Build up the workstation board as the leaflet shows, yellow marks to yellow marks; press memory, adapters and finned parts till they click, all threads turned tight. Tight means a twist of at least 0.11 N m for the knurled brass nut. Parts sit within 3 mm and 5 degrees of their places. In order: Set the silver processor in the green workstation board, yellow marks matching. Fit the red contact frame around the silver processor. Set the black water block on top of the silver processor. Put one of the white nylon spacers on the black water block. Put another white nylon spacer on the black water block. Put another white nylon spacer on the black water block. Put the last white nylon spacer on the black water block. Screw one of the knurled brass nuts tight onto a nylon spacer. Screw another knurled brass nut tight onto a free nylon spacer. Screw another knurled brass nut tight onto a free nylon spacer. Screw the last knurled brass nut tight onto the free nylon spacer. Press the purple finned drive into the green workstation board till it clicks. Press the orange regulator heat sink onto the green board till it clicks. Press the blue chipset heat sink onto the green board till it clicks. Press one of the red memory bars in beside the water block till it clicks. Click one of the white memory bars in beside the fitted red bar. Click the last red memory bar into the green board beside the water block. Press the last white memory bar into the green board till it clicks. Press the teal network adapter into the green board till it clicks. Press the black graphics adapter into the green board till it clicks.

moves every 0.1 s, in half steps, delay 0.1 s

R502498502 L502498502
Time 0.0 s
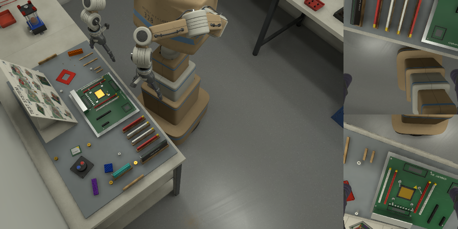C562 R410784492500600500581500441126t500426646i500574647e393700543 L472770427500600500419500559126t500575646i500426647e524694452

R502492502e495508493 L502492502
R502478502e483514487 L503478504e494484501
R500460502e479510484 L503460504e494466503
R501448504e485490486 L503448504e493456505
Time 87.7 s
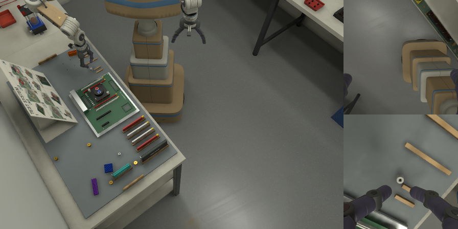C562 R379830510501600501539499592023t500480645i500520646e337734532 L520757487500600500400500505126t500575646i500426647e558678528

R502540502
R502538502
R500528502
R500518502
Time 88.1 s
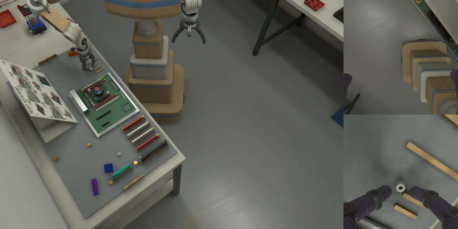C562 R379838510500600500539500592023t500480645i500520646e339739530 L520757487500600500400500505126t500575646i500426647e558678528

R500508502
hold
Rt500499501
hold
Rt500501501i500499501
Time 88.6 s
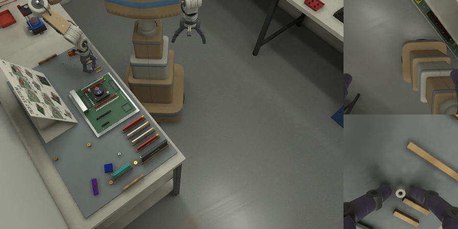C562 R379841510500600500539500592023t500480646i500520646e339741530 L520757487500600500400500505126t500575646i500426647e558678528

Rt500504500i500496500
Rt500505500
Rt500506500i500494500
Rt500505500i500495500
Rt500505500i500495500
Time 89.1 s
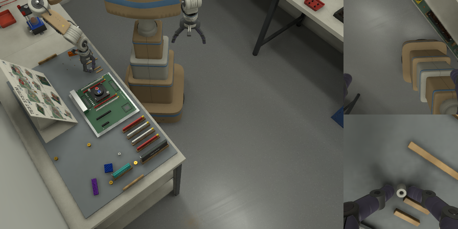C562 R379840510500600500539500592016t500484647i500516647e339741530 L520757487500600500400500505126t500575646i500426647e558678528

Rt500505498i500495498
Rt500509496i500489495
Rt500513494i500483492
R501492504t500510496i500487495
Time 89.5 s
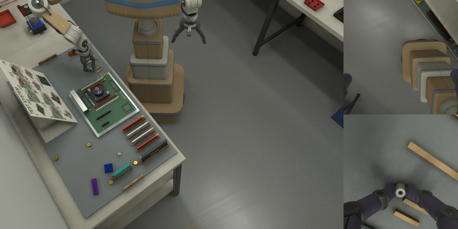C562 R379841510500600500539500592007t500488645i500511645e339741530 L520757487500600500400500505126t500575646i500426647e558678528

R500482502t500504499i500494499
R505468495500506500500t500501500i500498500
R510452488500514502500t500496502i500506503
R512456486500516502500
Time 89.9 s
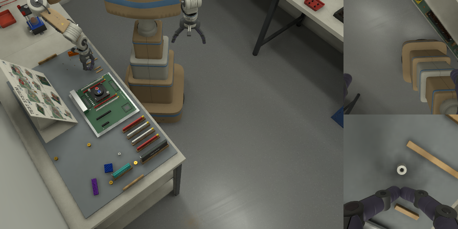C562 R379836510500600500542500591000t500492644i500506644e339739530 L520757487500600500400500505126t500575646i500426647e558678528

R507476495500510500500i500505502
R502494500
hold
hold
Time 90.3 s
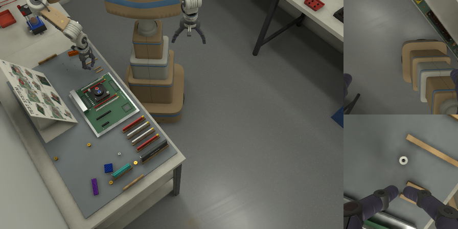C562 R380832508500600500547500588006t500489646i500511646e339736529 L520757487500600500400500505126t500575646i500426647e558678528

hold
R500490502t500498500i500502500
R500482502500502500500
R497474505500508500500
R490468510500518500500t500494500i500506500
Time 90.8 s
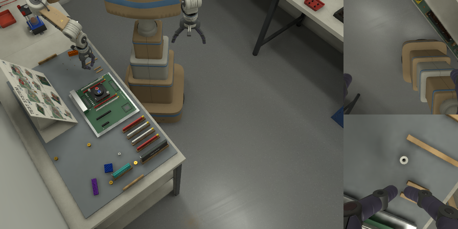C562 R380831508500600500547500588008t500487646i500512646e339736529 L520757487500600500400500505126t500575646i500426647e558678528

R479472516500532500500t500492500i500507500
R471480520500546500500
R471496522500546500500i500504500
R475506519500540500500
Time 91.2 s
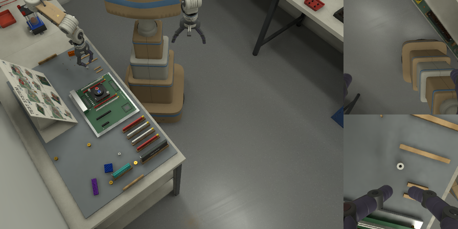C562 R376826510500600500566500575022t500480646i500518646e335733534 L520757487500600500400500505126t500575646i500426647e558678528

R484510513500526500500
R493508507500514500500
hold
hold
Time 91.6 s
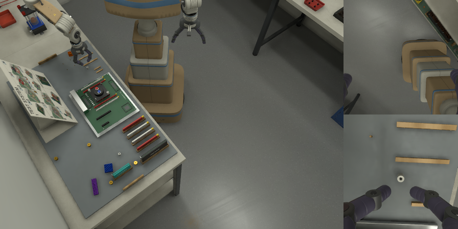C562 R372828513500600500580500560024t500479646i500520646e332735538 L520757487500600500400500505126t500575646i500426647e558678528

hold
R502506502
R502516502
R502530502
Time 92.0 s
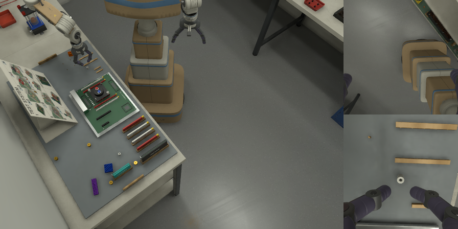C562 R372829513500600500580500560025t500479646i500520646e332735538 L520757487500600500400500505126t500575646i500426647e558678528

R502538502500498502500
R502538502
R502534502500500500500
R501524504
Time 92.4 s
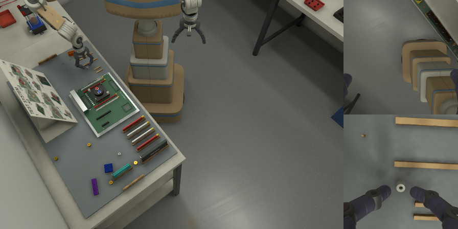C562 R373837513499600500579500561025t500479646i500520646e334739536 L520757487500600500400500505126t500575646i500426647e558678528

R500514502
R500506502
hold
hold
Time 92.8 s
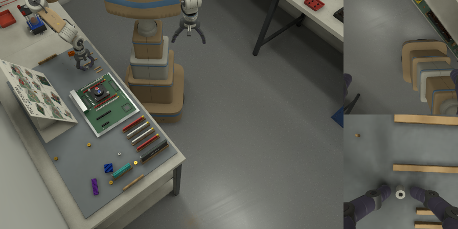C562 R373841513500600500580500561025t500479646i500520646e334742536 L520757487500600500400500505126t500575646i500426647e558678528

Rt500505500i500496500
Rt500509500
Rt500504500
Rt500504500i500495500
Rt500504500i500496500
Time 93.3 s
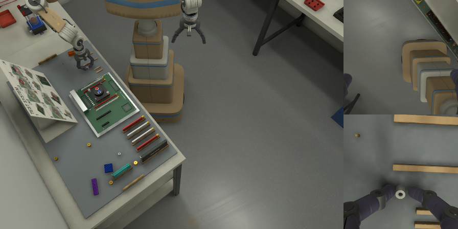C562 R373841513500600500580500561016t500485646i500517646e334742536 L520757487500600500400500505126t500575646i500426647e558678528

Ri500496500
Rt500502499i500497499
Rt500507497i500490496
Rt500511495i500484493
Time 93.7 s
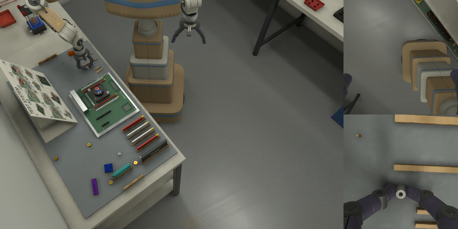C562 R372840513499600500580500561011t500486646i500513646e334742536 L520757487500600500400500505126t500575646i500426647e558678528

Rt500512495i500483493
R502496502
R500488502
R502478500
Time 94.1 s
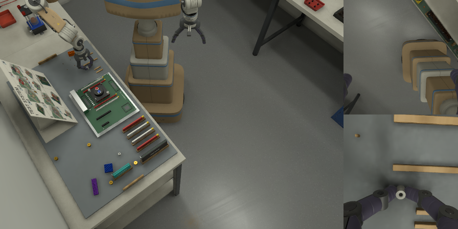C562 R373841513500600500580500561007t500488645i500511646e334742536 L520757487500600500400500505126t500575646i500426647e558678528

R507464493500506500500e504476489
R517454481500512500500
R533450461500522500500
R548452442500534500500
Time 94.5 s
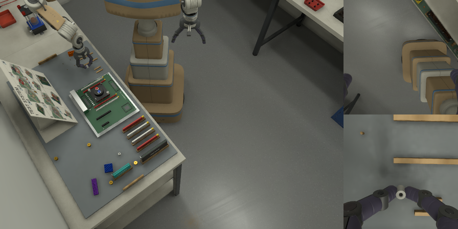C562 R374834511500600500582500557007t500488645i500511646e335738535 L520757487500600500400500505126t500575646i500426647e558678528

R559460426500544500500e562478438
R567466414500550500500e579474430
R573466409500552500500e589476432
R569470414500550500500e591482440
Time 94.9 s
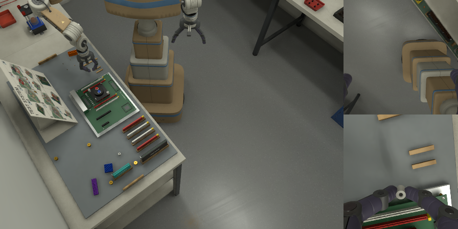C562 R385826496500600500595500531007t500488645i500511646e346733523 L520757487500600500400500505126t500575646i500426647e557678528

R558478428498542500500e581484454
R545488445498534500500e567490469
R528494466498522500500e547500479
R514502485498512500500
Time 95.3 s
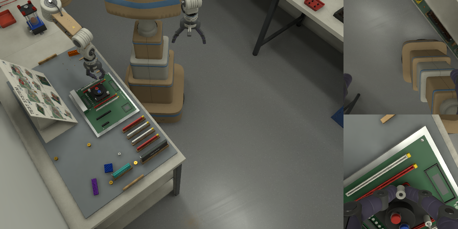C562 R398822480500600500600500500007t500488645i500511646e363729513 L521757487500600500400500505126t500575646i500426647e558678528

R505502495
hold
R498498502
hold
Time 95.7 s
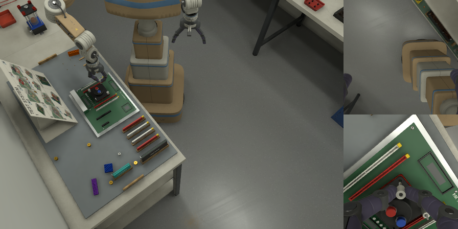C562 R400823477500600500600500494007t500488645i500511646e366730512 L520757487500600500400500505126t500575646i500426647e558678528

hold
hold
R499498504
hold
hold
